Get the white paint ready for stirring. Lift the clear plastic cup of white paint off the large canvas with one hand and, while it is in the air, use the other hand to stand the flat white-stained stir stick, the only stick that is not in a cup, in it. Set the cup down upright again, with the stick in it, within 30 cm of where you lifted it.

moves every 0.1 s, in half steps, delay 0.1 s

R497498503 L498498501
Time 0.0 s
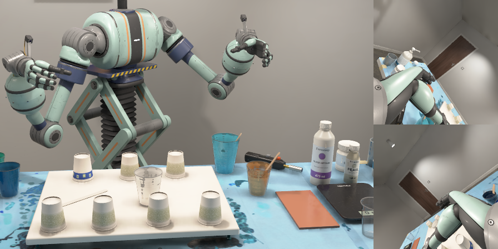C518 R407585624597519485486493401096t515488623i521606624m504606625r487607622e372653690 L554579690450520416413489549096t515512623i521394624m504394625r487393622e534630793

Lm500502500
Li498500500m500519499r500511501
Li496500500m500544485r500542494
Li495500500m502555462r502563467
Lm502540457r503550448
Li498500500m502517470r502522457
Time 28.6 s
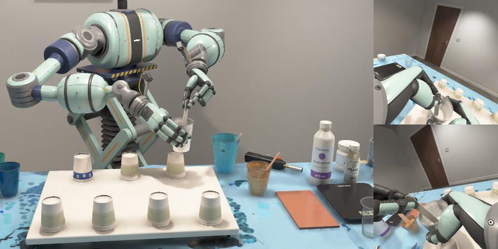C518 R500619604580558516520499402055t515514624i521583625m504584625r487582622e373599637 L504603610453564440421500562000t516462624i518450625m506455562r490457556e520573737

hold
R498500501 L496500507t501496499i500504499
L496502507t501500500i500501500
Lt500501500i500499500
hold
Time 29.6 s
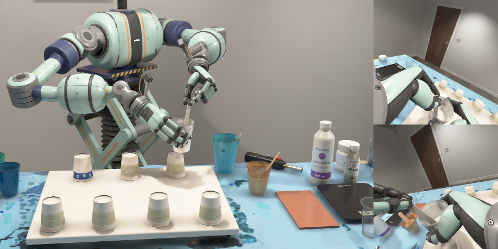C518 R501619604580558516520499402055t515514624i521583625m504584625r487582622e373599637 L506600611453564440421501562001t516466624i517446625m506455563r490457556e522572738

R484500482500508500500 L517450539t499511500i498487500m500501507r500503507
R476500463500514500500 L516454553t500511500i499488500m500499504r500501505
R471500450500518500500 L512460567t500511500i499488500m500499504r500500503
R466500438498522500500 L510468583t500512500i500489500
R463500433498524500500 L506474592t500512500i500489500m500500502r500500501e552490564
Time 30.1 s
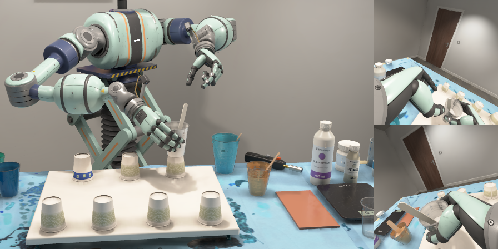C518 R496620594581558507509500400055t515514624i521583625m504584625r487582622e372599637 L511589624453564439421501561028t515483625i515425626m506456571r490460565e532564748

R460500428498526500500 L504482585t500512500i500489500m500501502
R458500428500526500500 L501486570t500511500i500489500
R460504428500526500500 L499492547t500511500i500489500
R462504429500526500500e530518495 L498494526t500511500i500489500
R465510436498524500500e532520496 L495498511t500511499i500490499
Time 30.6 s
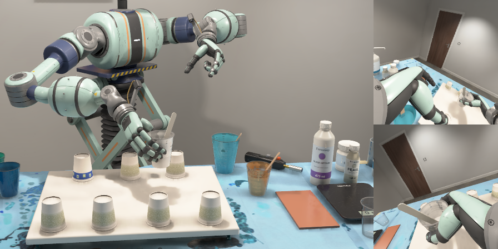C518 R486620574581558488486499401055t515514624i521583625m504584625r487582622e372599637 L512585641453564439421501561055t515502625i515407626m506457574r490460566e543561764

R468516445498520500500 Lt500508498i500491498
R475532459500514500500 Li500493498
R481546470500510500500
R485558484
R489560493
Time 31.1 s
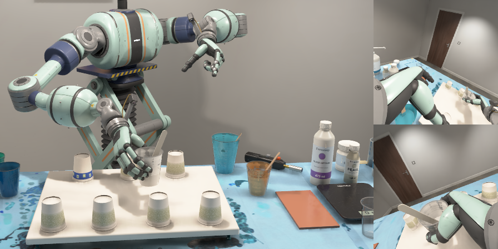C518 R481627562579557478473500404055t515514624i521583625m504584625r487582622e374602638 L512585642453564440421500562071t515512623i515395624m506457574r490460566e543561765

R492552498
R494540499
R496526501
R497516503
R495506503
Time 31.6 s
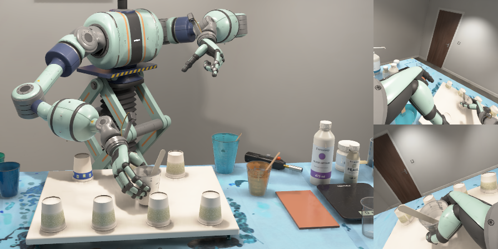C518 R480640560579557477472499404055t515514624i521583625m504584625r487582622e376608639 L512585642453564440421500562071t515512623i515395624m506457574r490460566e543561764

R495502503
hold
hold
hold
hold
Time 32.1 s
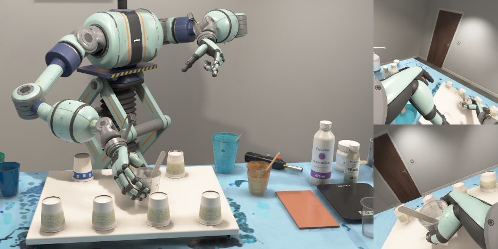C518 R480641560579557477472499404055t515514624i521583625m504584625r487582622e376609640 L512585642453564440421500562071t515512623i515395624m506457574r490460566e543561764

hold
R498500501
hold
hold
R497498503
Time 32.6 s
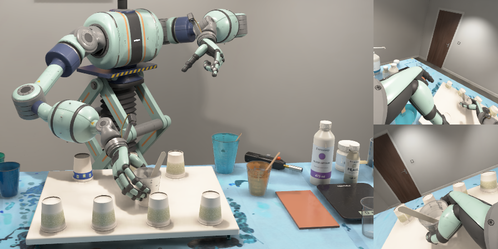C518 R480641560579557477472499404055t515514624i521583625m504584625r487582622e376609640 L512585642453564440421500562071t515512623i515395624m506457574r490460566e543561764

hold
hold
hold
hold
hold
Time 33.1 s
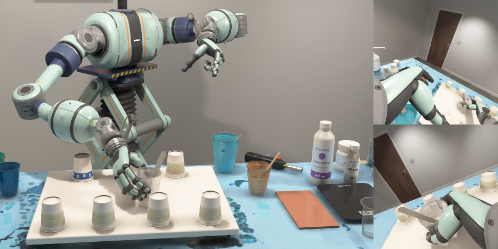C518 R480641560579557477472499404055t515514624i521583625m504584625r487582622e376609640 L512585642453564440421500562071t515512623i515395624m506457574r490460566e543561764

hold
hold
hold
hold
hold
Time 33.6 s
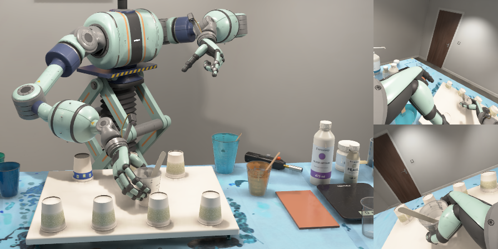C518 R480641560579557477472499404055t515514624i521583625m504584625r487582622e376609640 L512585642453564440421500562071t515512623i515395624m506457574r490460566e543561764

R495500503t500506500i500497500m500499500r500501500
Rt500494501i500507501m500507501r500507501
Rt500480500i500518500m500517501r500520501
R495498503t500476499i500521499m500520500r500523500
R493496502t500481498m500514499
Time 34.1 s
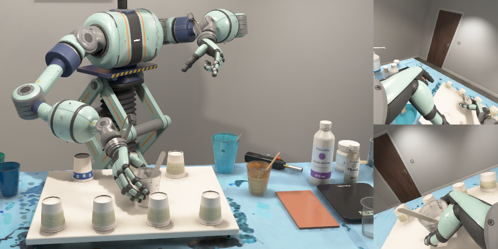C518 R480641560579557477472499404080t515501625i521596626m504596626r487596623e376609640 L512585642453564440421500562071t515512623i515395624m506457574r490460566e543561764

R491494504i500506498
R484490506e509496496
R475484508i500501500
R465472510
R455466514
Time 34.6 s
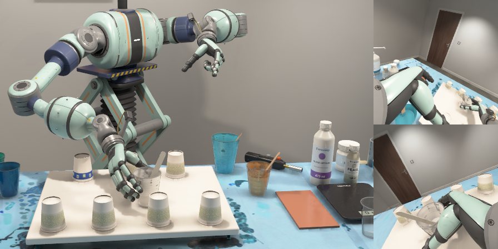C518 R476639561579557477472499404096t515488623i521606624m504606625r487607622e373606640 L512585642453564440421500562071t515512623i515395624m506457574r490460566e543561764

R445452513
R440442516
R434432519
R431428520
R437436519
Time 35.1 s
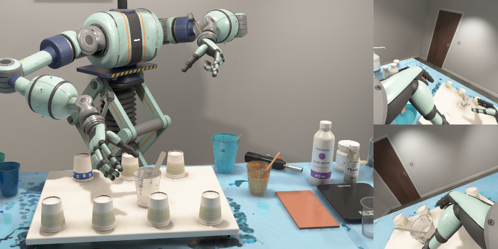C518 R463625565579557477472499404096t515488623i521606624m504606625r487607622e359589641 L512585642453564440421500562071t515512623i515395624m506457574r490460566e543561764

R449448516
R464466512
R480482507
hold
R493498504500500500500
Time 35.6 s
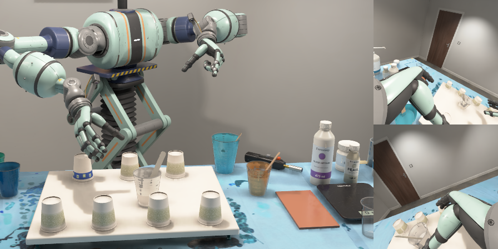C518 R454615568579557477472499404096t515488623i521606624m504606625r487607622e352567644 L512585642453564440421500562071t515512623i515395624m506457574r490460566e543561764

hold
hold
hold
hold
hold
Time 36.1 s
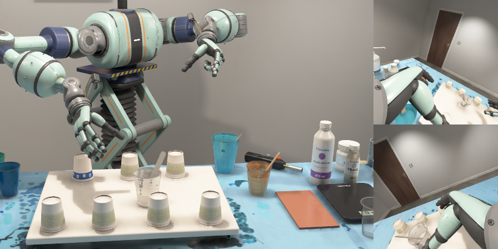C518 R454615568579558477473499404096t515488623i521606624m504606625r487607622e352567644 L512585642453564440421500562071t515512623i515395624m506457574r490460566e543561764

hold
hold
hold
hold
hold
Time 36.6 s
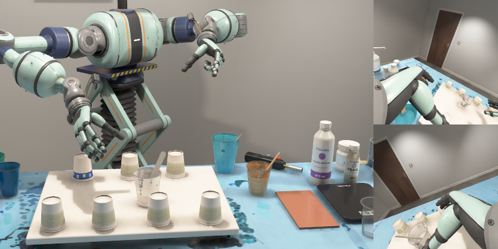C518 R454615568578558477473499404096t515488623i521606624m504606625r487607622e352567644 L512585642453564440421500562071t515512623i515395624m506457574r490460566e543561764

hold
hold
hold
hold
hold
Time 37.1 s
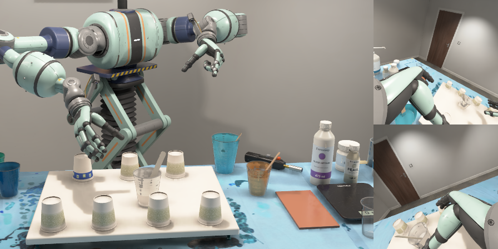C518 R454615568578558477473499404096t515488623i521606624m504606625r487607622e352567644 L512585642453564440421500562071t515512623i515395624m506457574r490460566e543561764

hold
hold
hold
hold
hold
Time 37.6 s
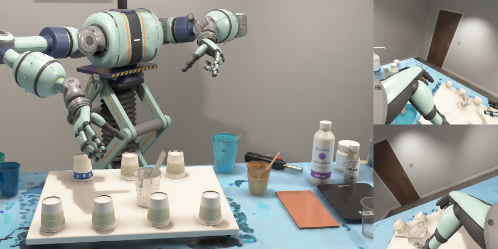C518 R454615568578558477473499404096t515488623i521606624m504606625r487607622e352567644 L512585642453564440421500562071t515512623i515395624m506457574r490460566e543561764

hold
hold
hold
hold
hold
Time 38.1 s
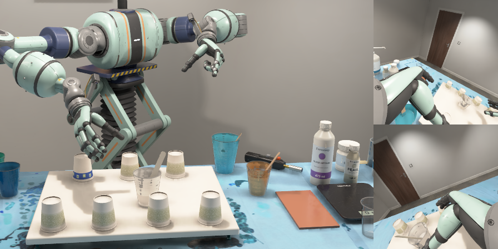C518 R454615568578558477473499404096t515488623i521606624m504606625r487607622e352567644 L512585642453564440421500562071t515512623i515395624m506457574r490460566e543561764

hold
hold
hold
hold
hold
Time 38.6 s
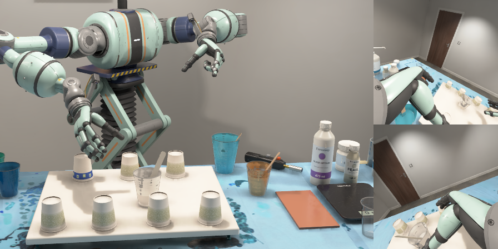C518 R454615568578558477473499404096t515488623i521606624m504606625r487607622e352567644 L512585642453564440421500562071t515512623i515395624m506457574r490460566e543561764

done
